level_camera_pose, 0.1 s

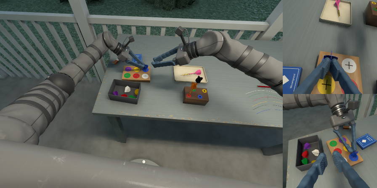R 71 424 477, -77 59 26, 30 -3 95, 14. L 3 558 598, 74 67 -3, -4 0 -100, 0. Camera 615, 0 83 56, 100 0 0
R518606369423559526530497595014 L501640400574567497496500400000

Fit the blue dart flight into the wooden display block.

L501640399
